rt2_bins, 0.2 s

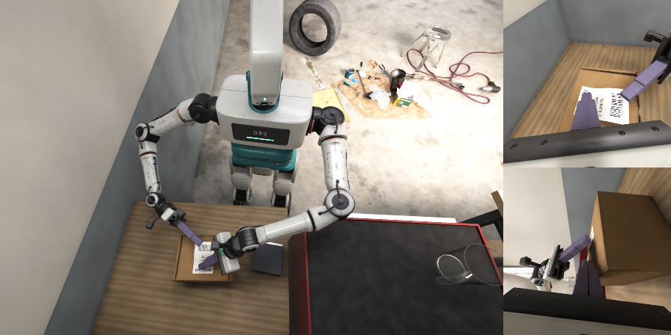R 504 -187 141, 51 85 -9, -13 -2 -99, 0. L 584 -148 142, 34 -64 -69, -88 -47 0, 0. Base. Camera 636 69 1058, -47 -10 -88, -17 99 -3

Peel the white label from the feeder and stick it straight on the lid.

0 128 128 128 128 128 130 235 128 128 126 128 128 128 255 128 128 128
